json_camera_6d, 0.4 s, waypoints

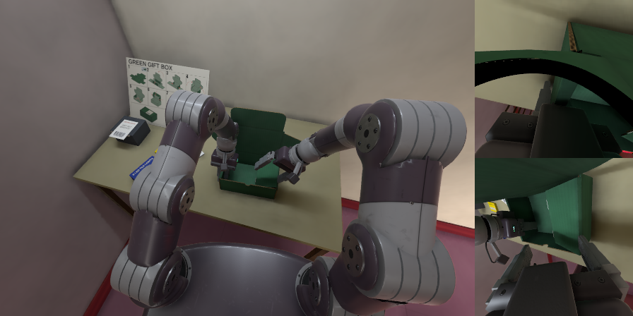R 113 50 693, -54 41 74, 82 46 34, 94. L -59 83 801, -12 79 60, 97 21 -9, 16. Base. Head 6 53. Camera 711, 0 -61 -80
{"right": {"position": [0.113, 0.050, 0.693], "rotation": [0.201, -0.787, 0.583, 0.819, 0.462, 0.341], "gripper": 0.094}, "left": {"position": [-0.059, 0.083, 0.801], "rotation": [0.197, -0.571, 0.797, 0.973, 0.213, -0.088], "gripper": 0.016}, "base": [0.000, 0.000, 0.000], "head": [0.098, 0.921]}

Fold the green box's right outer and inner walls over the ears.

{"right": {"position": [0.105, 0.051, 0.698], "rotation": [0.204, -0.785, 0.585, 0.802, 0.477, 0.360], "gripper": 0.094}, "left": {"position": [-0.059, 0.089, 0.804], "rotation": [0.191, -0.548, 0.814, 0.972, 0.222, -0.079], "gripper": 0.012}, "base": [0.000, 0.000, 0.000], "head": [0.098, 0.921]}
